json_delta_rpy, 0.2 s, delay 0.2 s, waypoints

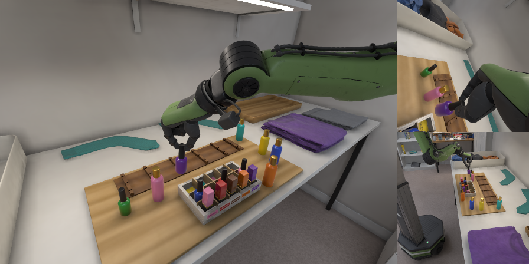R 418 -378 195, 2 -31 -95, 99 -15 7, 2, tips 15 34 124, 16 58 125, 7 44 65, -10 42 57. Base. Camera 343 -13 418, 9 -89 -45, -99 -11 3

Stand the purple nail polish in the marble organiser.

{"arm": {"position": {"x": -62.4, "y": -25.0, "z": -13.3}, "rotation": {"roll": 1.9, "pitch": 2.2, "yaw": -5.5}, "grip": 0.00, "thumb": {"thumb_x": 1.3, "thumb_y": 12.9, "thumb_z": -4.0}, "index": {"index_x": 1.9, "index_y": -12.5, "index_z": -4.5}, "middle": {"middle_x": 0.0, "middle_y": 0.0, "middle_z": -2.1}, "ring": {"ring_x": 0.0, "ring_y": 0.8, "ring_z": -1.3}}, "base": {"forward": -0.1, "left": 0.0, "turn_left": 0.0}}
